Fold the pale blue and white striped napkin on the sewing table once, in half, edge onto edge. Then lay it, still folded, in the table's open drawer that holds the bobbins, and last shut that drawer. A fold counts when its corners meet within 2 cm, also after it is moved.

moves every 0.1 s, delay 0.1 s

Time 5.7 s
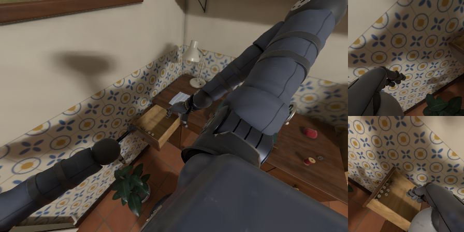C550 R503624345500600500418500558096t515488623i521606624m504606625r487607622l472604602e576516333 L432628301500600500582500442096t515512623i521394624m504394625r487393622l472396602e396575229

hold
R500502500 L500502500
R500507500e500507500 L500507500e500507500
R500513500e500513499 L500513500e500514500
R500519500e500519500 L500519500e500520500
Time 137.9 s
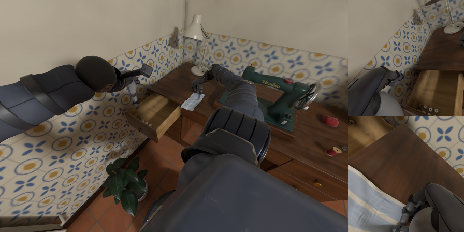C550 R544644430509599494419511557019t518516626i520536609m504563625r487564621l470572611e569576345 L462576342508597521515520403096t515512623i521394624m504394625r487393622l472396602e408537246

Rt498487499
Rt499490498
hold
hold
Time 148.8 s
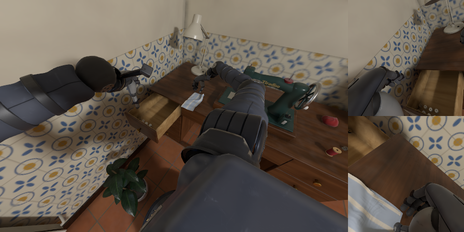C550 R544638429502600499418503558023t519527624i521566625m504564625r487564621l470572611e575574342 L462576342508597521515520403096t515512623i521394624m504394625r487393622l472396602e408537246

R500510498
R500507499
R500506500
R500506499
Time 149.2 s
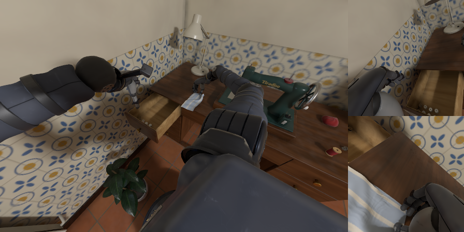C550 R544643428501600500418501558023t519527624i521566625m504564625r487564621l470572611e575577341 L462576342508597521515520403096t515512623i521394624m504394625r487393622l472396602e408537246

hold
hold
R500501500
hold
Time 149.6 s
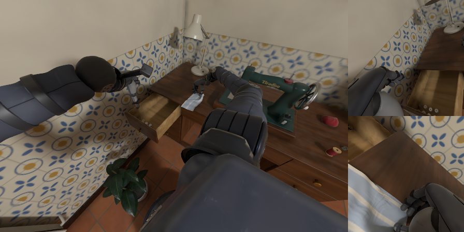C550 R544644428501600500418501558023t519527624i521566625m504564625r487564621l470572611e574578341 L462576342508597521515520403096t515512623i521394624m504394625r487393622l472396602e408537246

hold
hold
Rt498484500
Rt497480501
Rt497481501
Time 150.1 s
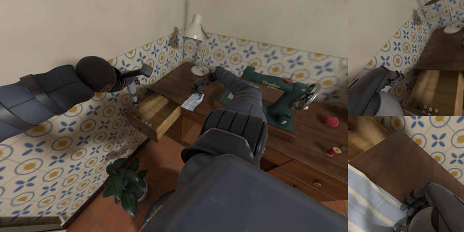C550 R544644429501600500418501558030t518519625i521566625m504564625r487564621l470572611e574578341 L462576342508597521515520403096t515512623i521394624m504394625r487393622l472396602e408537246

Rt498488500
Rt499489500
Rt499489499
Rt499489499
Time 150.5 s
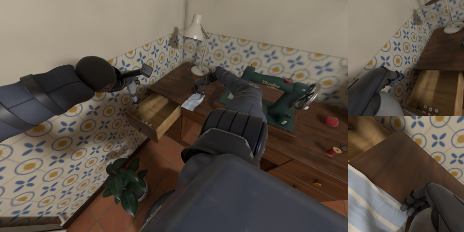C550 R544644428501600500418501558045t516504626i521565625m504563625r487564621l470572611e574578341 L462576342508597521515520403096t515512623i521394624m504394625r487393622l472396602e408537246

Rt499489498
Rt499490498
Rt499491498
Rt499493498
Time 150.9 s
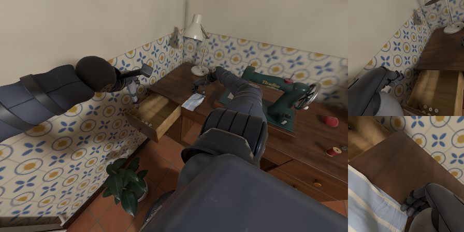C550 R544644428501600500418501558056t514493624i521565625m504564625r487564621l470572611e574578341 L462576342508597521515520403096t515512623i521394624m504394625r487393622l472396602e408537246

Rt499494498
Rt499495498
Rt500497499
Rt500499500
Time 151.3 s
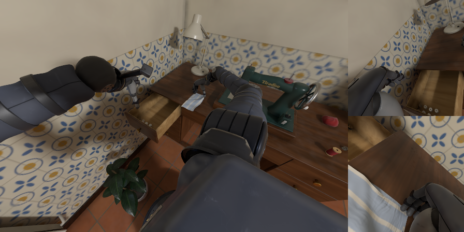C550 R544644428501600500418501558064t513485622i521565625m504564625r487564621l470572611e574578341 L462576342508597521515520403096t515512623i521394624m504394625r487393622l472396602e408537246

R500501500500500501500
hold
R501501499501500502500t500499499
R501501499502500503500
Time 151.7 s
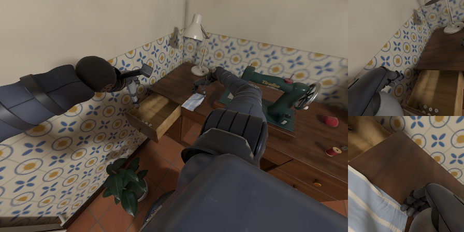C550 R544644429500600500418500558064t513485622i521565625m504564625r487564621l470572611e574579341 L462576342508597521515520403096t515512623i521394624m504394625r487393622l472396602e408537246

R501501499502500503500t500499500
R500501500502500503500t500502501
R500501500502500502500t500502501
Rt500499500
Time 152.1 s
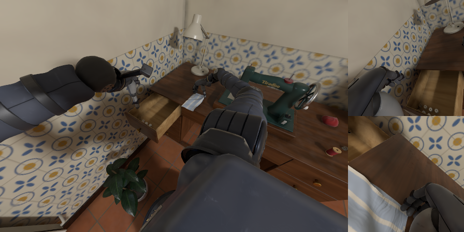C550 R544644428496600503418495557065t513484621i521565625m504564625r487564621l470572611e575580340 L462576342508597521515520403096t515512623i521394624m504394625r487393622l472396602e408537246

hold
hold
hold
Rt500501500
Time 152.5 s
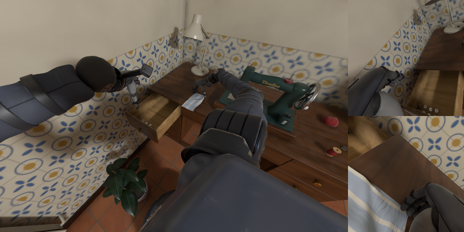C550 R544644428496600503418494557066t513483621i521566625m504564625r487564621l470572611e576580339 L462576342508597521515520403096t515512623i521394624m504394625r487393622l472396602e408537246

hold
hold
Rt500502501
R500500500
R500496500
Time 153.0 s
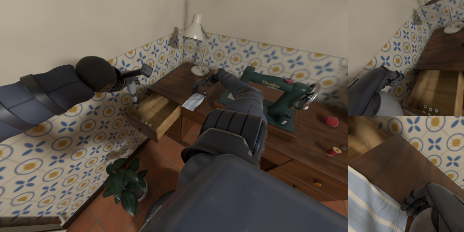C550 R544644428496600503418494558066t513484621i521566625m504564625r487564621l470572611e575581339 L462576342508597521515520403096t515512623i521394624m504394625r487393622l472396602e408537246

R500492500t501500500
R498487500499500499500t500499500
R497484500498500497500e503484504
R496486500498500497500
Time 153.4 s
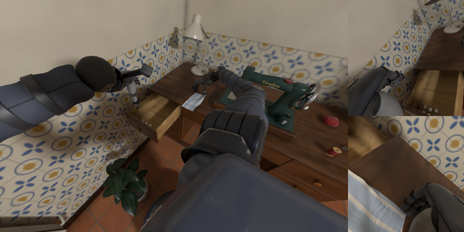C550 R544640428498600502418497558066t513484621i521566625m504564625r487564621l470572611e577577339 L462576342508597521515520403096t515512623i521394624m504394625r487393622l472396602e408537246

R498493499
hold
R500500500
hold
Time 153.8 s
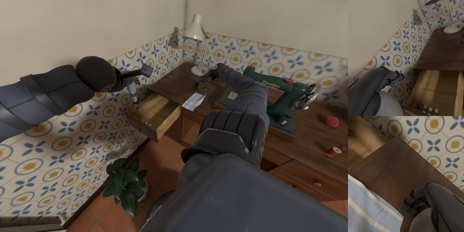C550 R544638428499600501418499558066t513484621i521566625m504564625r487564621l470572611e577575340 L462576342508597521515520403096t515512623i521394624m504394625r487393622l472396602e408537246

hold
R499496500499500499500
R498492500498500498500
R497493500499500498500
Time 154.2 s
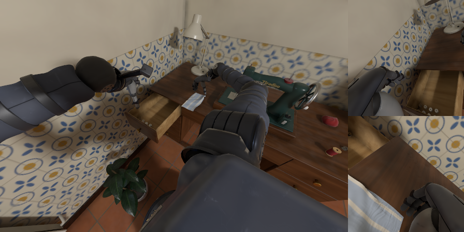C550 R543636428500600499418501558066t513484621i521566625m504564625r487564621l470572611e577573341 L462576342508597521515520403096t515512623i521394624m504394625r487393622l472396602e408537246

hold
hold
Rt501506502i500504500m500504500r500504500l502503499
Rt502512503i499506500r501506500l501508499
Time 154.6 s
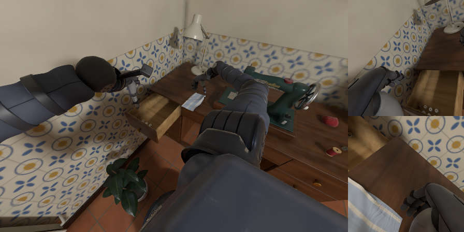C550 R543636428501600499418501558066t513484621i521566625m504564625r487564621l470572611e577573341 L462576342508597521515520403096t515512623i521394624m504394625r487393622l472396602e408537246

Rt503521505i499509501m501508502r502509502l501508499
Rt502518504i499509501m501509502r501509502l501508499
Rt502517502i500509500m500509502r501509501l502508498
Rt502518501i500509500m500509502r500509501l502508498
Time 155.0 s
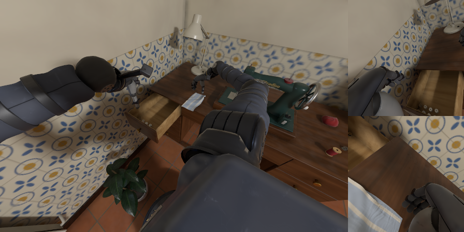C550 R543636428501600499418501558055t516507627i520578626m504575627r489576623l473583610e577573341 L462576342508597521515520403096t515512623i521394624m504394625r487393622l472396602e408537246

Rt502518500i500509500m500509501r500509501l502508498
Rt502517499m500509501r500509500l501508498
Rt502514499i500504500m500509501r500509500l500507498
Rt501511498i500503500m500509500r499509500l499507498
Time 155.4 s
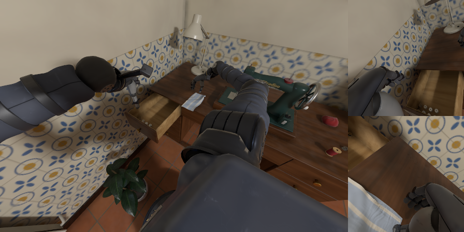C550 R543636428501600499418501558044t519528626i520587626m504587629r489588624l474594607e577573341 L462576342508597521515520403096t515512623i521394624m504394625r487393622l472396602e408537246

Ri500503500m500507499r499509499l499506498
Rt500504499m500506499r499509499l499506497
R500499499t500503499i500502500m500507499r500509498l499506497
R499499497500502500500i500502500m500507499r500508498l499504498
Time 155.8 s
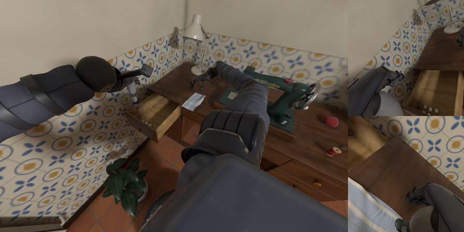C550 R543636428501600499418501558042t519535625i520590626m504594628r488598623l473600605e577573341 L462576342508597521515520403096t515512623i521394624m504394625r487393622l472396602e408537246

R497499494501505501500m500507498r500506499l499504498
R495498490503509503500i500502500m500506498
R494496487505513504500m500506498r500502500
R494495484505515505500i500502500r500501500
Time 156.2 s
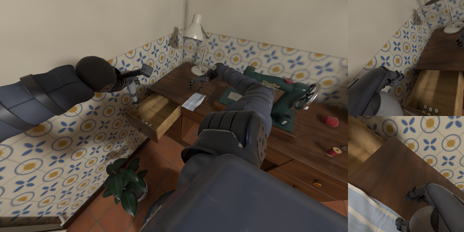C550 R541635424498600503427496568047t519537624i521593626m504604626r488606622l472604602e584575334 L462576342508597521515520403096t515512623i521394624m504394625r487393622l472396602e408537246

R493495483506516505500t501501500
R492496483506516505500i500502500e517513473
R491496483506516505500e511520474
R491497484506516504500i500502500e506526474
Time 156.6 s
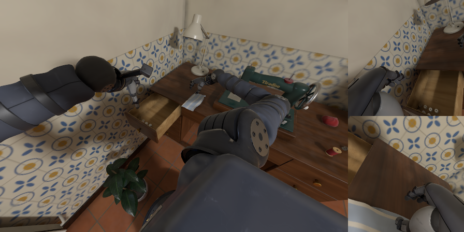C550 R538633418493599512443486581048t520537624i521595626m504606625r488607622l472604602e590579325 L462576342508597521515520403096t515512623i521394624m504394625r487393622l472396602e408537246

R491497484506516503500i500502500e502526476
R491499484507516502500i500502500
R491500485507516500500i500502500
R491501485507516499500i500503499
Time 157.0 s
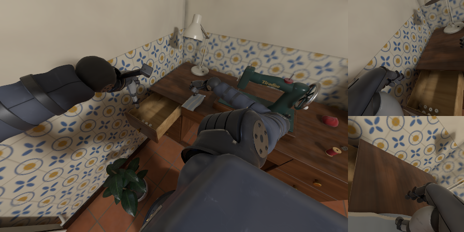C550 R534632412494597524464475590049t520538624i521598626m504606625r488607622l472604602e592590313 L462576342508597521515520403096t515512623i521394624m504394625r487393622l472396602e408537246

R491501486508516499500i500504499
R491501486508516499500
R491501486508516499500i500501500
R491501486507516498500i500501500e475529487
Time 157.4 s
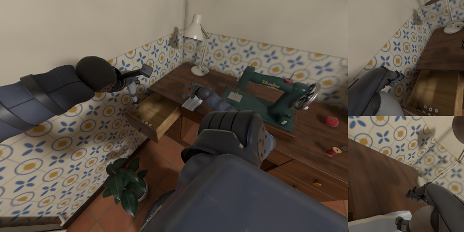C550 R530633406502593536487465593051t520538624i521602625m504606625r488607622l472604602e584606305 L462576342508597521515520403096t515512623i521394624m504394625r487393622l472396602e408537246

R491502486507516498500i500502500e474526488
R491502487508516498500i500503499e472526488
R491501486508516499500i500503499e470525489
R490501486508516499500e469522490
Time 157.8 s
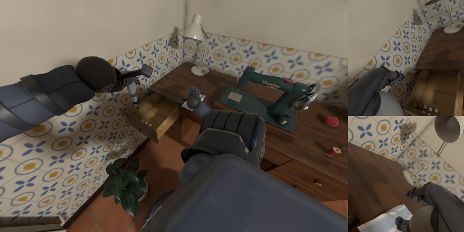C550 R526633399515588545511453588052t520538624i521604625m504606625r488607622l472604602e570621297 L462576342508597521515520403096t515512623i521394624m504394625r487393622l472396602e408537246

R491502486507516498500
R491501487507516498500
R491502487507516498500
R490503487508516499500
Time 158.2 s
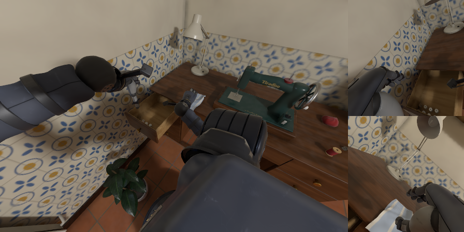C550 R523633394526583549528445578053t520538624i521606624m504606625r488607622l472604602e559627294 L462576342508597521515520403096t515512623i521394624m504394625r487393622l472396602e408537246

R491505487508515499500
R492510489506513499500
R494515492504510499500
R497517495502505499500
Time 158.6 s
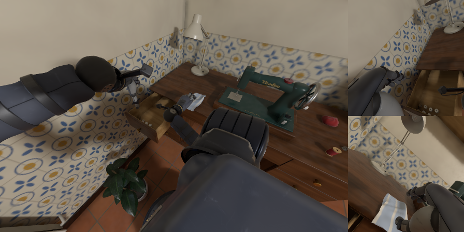C550 R520636389538578551543437565053t520538624i521606624m504606625r488607622l472604602e547632291 L462576342508597521515520403096t515512623i521394624m504394625r487393622l472396602e408537246

R499516498e500500498
R500510499500500500500
hold
hold
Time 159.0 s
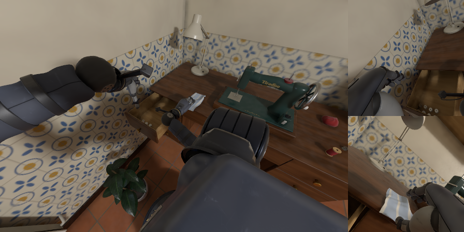C550 R519642388540577550544436563053t520538624i521606624m504606625r488607622l472604602e545633290 L462576342508597521515520403096t515512623i521394624m504394625r487393622l472396602e408537246

R500500500
R500501500
R500508500
R500515500
R500519500
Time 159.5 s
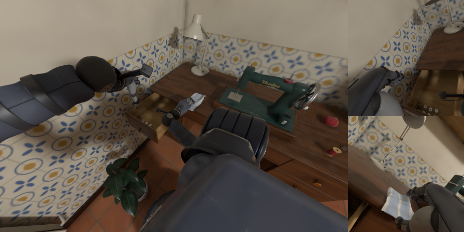C550 R519644388540577550544436563053t520538624i521606624m504606625r488607622l472604602e544633289 L462576342508597521515520403096t515512623i521394624m504394625r487393622l472396602e408537246

R500520500
R500516500
R500510500
R500507500
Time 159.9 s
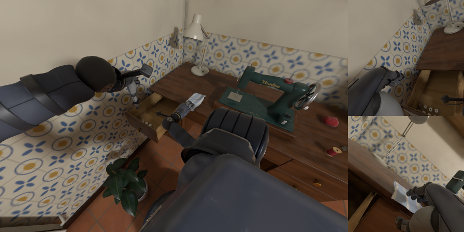C550 R519652388540577550544436563053t520538624i521606624m504606625r488607622l472604602e544633288 L462576342508597521515520403096t515512623i521394624m504394625r487393622l472396602e408537246

R500506500
R500504500
hold
hold
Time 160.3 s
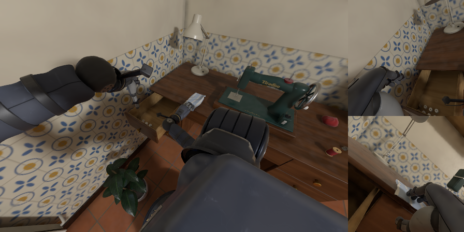C550 R519654388540577550544436563053t520538624i521606624m504606625r488607622l472604602e544633288 L462576342508597521515520403096t515512623i521394624m504394625r487393622l472396602e408537246

hold
R498500498
R497500496
R497500495e503499502
R497500495e506498505
R497500495e506498505
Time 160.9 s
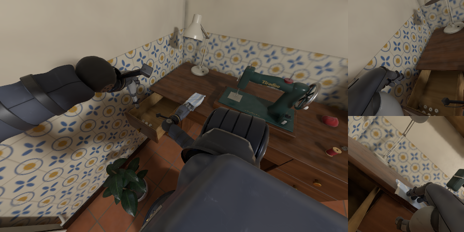C550 R518654387540577550544436563053t520538624i521606624m504606625r488607622l472604602e544633288 L462576342508597521515520403096t515512623i521394624m504394625r487393622l472396602e408537246

R497500495e504498504
R498500497e502499503
hold
hold
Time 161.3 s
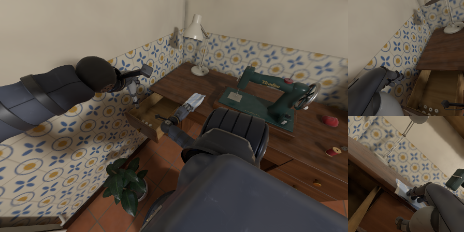C550 R517654385540577550544436563054t520538624i521606624m504606625r488607622l472604602e546632289 L462576342508597521515520403096t515512623i521394624m504394625r487393622l472396602e408537246

hold
R502496502
R503493504
R505496506
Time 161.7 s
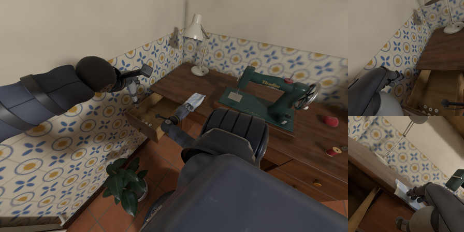C550 R517653386540577550544436563054t520538624i521606624m504606625r488607622l472604602e546632290 L462576342508597521515520403096t515512623i521394624m504394625r487393622l472396602e408537246

R505501507
R503505505
R501506502
R500504500
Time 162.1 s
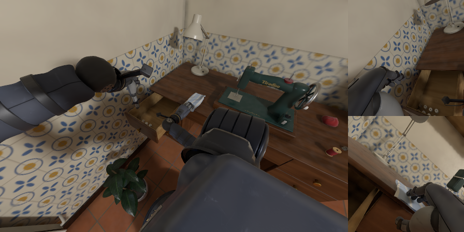C550 R519654388540577550544436563054t520538624i521606624m504606625r488607622l472604602e547632291 L462576342508597521515520403096t515512623i521394624m504394625r487393622l472396602e408537246

hold
hold
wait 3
R499500498
R497500496
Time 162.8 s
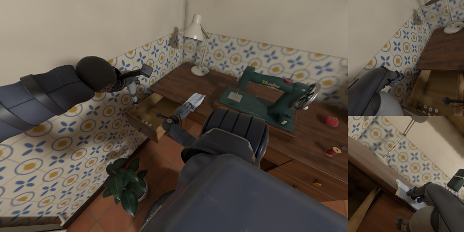C550 R519655388540577551544436563054t520538624i521607624m504607625r488607622l472604602e547632291 L462576342508597521515520403096t515512623i521394624m504394625r487393622l472396602e408537246

R496501495
R497501495
R497500496
R497500496
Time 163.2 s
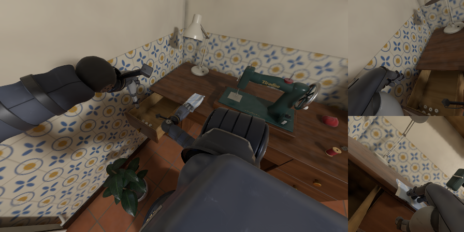C550 R518655386540577551544436563055t520538624i521607624m504607625r488607622l472604602e546632290 L462576342508597521515520403096t515512623i521394624m504394625r487393622l472396602e408537246

hold
hold
hold
R501495501
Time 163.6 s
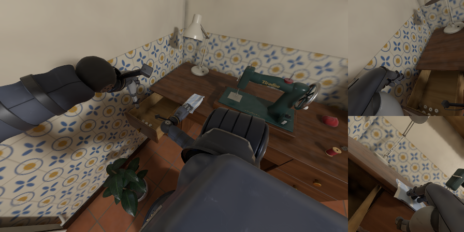C550 R517655385540577551544436563055t520538624i521607624m504607625r488607622l472604602e546632289 L462576342508597521515520403096t515512623i521394624m504394625r487393622l472396602e408537246

R503490503
R507491509
R510495513
R509495513
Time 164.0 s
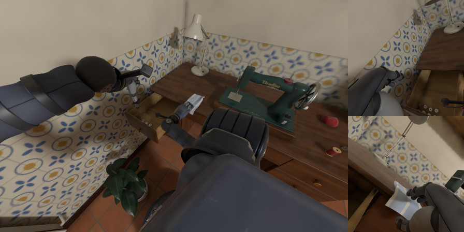C550 R519652387540577550544436563054t520538624i521606624m504607625r488607622l472604602e547632290 L462576342508597521515520403096t515512623i521394624m504394625r487393622l472396602e408537246

R507493511
R504490506e504497507
R502487502e504498505
R501487501
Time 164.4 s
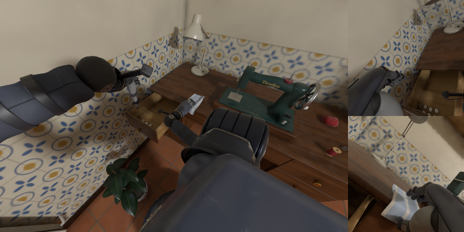C550 R522648392540577550544436563054t520538624i521606624m504607625r488607622l472604602e549631294 L462576342508597521515520403096t515512623i521394624m504394625r487393622l472396602e408538246

R501488501
R500492501
R500497500
hold
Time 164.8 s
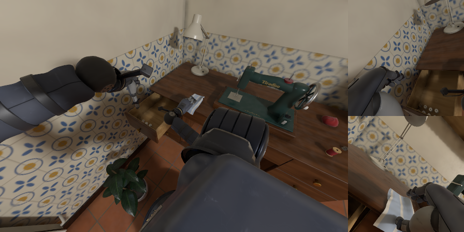C550 R522644392540577550544436563054t520538624i521606624m504607625r488607622l472604602e549631294 L462576342508597521515520403096t515512623i521394624m504394625r487393622l472396602e408537246

hold
hold
R499497499
R499493498
R499491498
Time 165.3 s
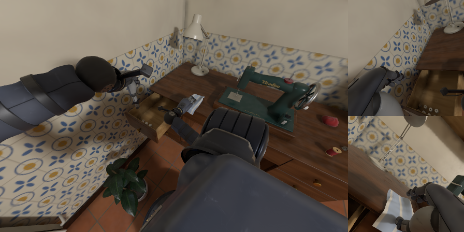C550 R522643392540577550544436563054t520538624i521606624m504607625r488607622l472604602e549631294 L462576342508597521515520403096t515512623i521394624m504394625r487393622l472396602e408537246

R499492498
R499495499
hold
hold
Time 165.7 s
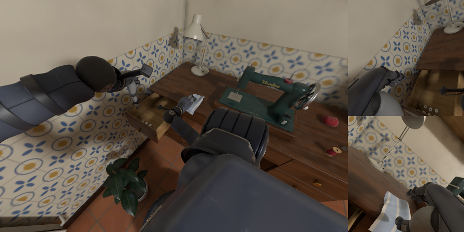C550 R521641391540577550544436563054t520538624i521606624m504607625r488607622l472604602e549631294 L462576342508597521515520403096t515512623i521394624m504394625r487393622l472396602e408537246

Rt499493500i501501499m500494500r500497500l500495503
Rt500492500i501498501m500491501r499491502l498493504
Rt498480503i502491503m499491501r497491502l498492504
Rt497479503i503491503m498495502r496491502l498492504
Rt496478501i502491503m498495502r497491501l498492503
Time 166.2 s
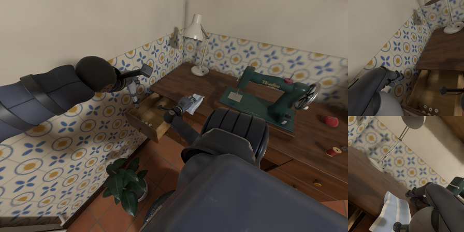C550 R521641391540577550544436563063t518519627i523598627m503597626r485597624l470595607e549631294 L462576342508597521515520403096t515512623i521394624m504394625r487393622l472396602e408537246

Rt496478499i501491502m499495502r499491501l498492503
Rt497478497i500491502m500494501r500491501l499492502
Rt498481496i499491501m500493501r501491500l499492502
Rt498487496i499491501m500493500r501491500l499492502
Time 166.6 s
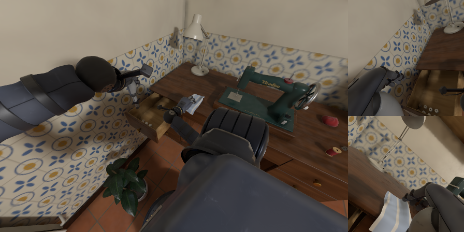C550 R521641391540577550544436563081t514492624i524586629m502590628r484585625l468584611e549631294 L462576342508597521515520403096t515512623i521394624m504394625r487393622l472396602e408537246

Ri499491500m500493500r501491499l499492501
Ri499491500m500493500r501491499l500492501
Rt500499500i499491500m500494501r501492499l500492501
Ri499491499m501494500r501494500l501492500
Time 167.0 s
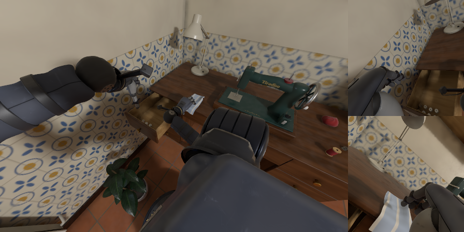C550 R521641391540577550544436563078t513486622i522576629m502582628r485575624l467575612e549631294 L462576342508597521515520403096t515512623i521394624m504394625r487393622l472396602e408537246

R501501501i500491499m501494500r501494500
R502504502i500491499m501493500r501494500l501497500
R502505503i499491498m500494500r501494499l502496500
R502504503i499492498m500493499r501493499
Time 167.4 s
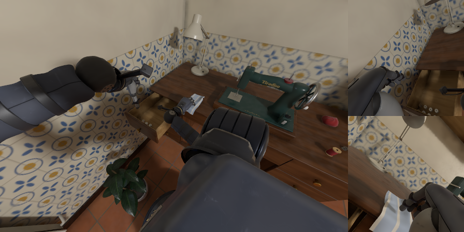C550 R522642392540577550544436563069t513485622i522565628m503574629r486567624l468568612e549631294 L462576342508597521515520403096t515512623i521394624m504394625r487393622l472396602e408537246

R501502502m500493499r500493499l501499500
Ri500496499m500493499r500494499l500500499
Ri500497499m500494499r501495499
Rm500493499r501497499l500499500
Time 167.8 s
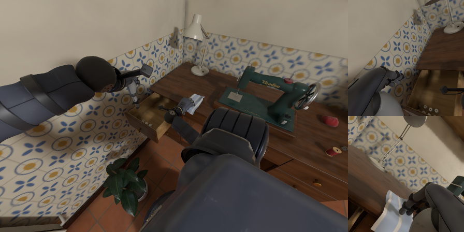C550 R522643393540577550544436563060t513485622i521556626m503564627r487558622l470565612e549631295 L462576342508597521515520403096t515512623i521394624m504394625r487393622l472396602e408537246

Rm501494498l502497499
Rm501493498l502497499
Rl501498499
Rl501498499
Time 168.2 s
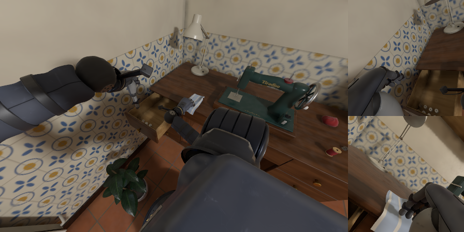C550 R522643393540577550544436563056t513485622i521556625m504557625r488557622l471562611e549631295 L462576342508597521515520403096t515512623i521394624m504394625r487393622l472396602e408537246

Rl501497499
R500502499
R500504499501499501500l501498499
R500506500502498502500
R501506500502498502500
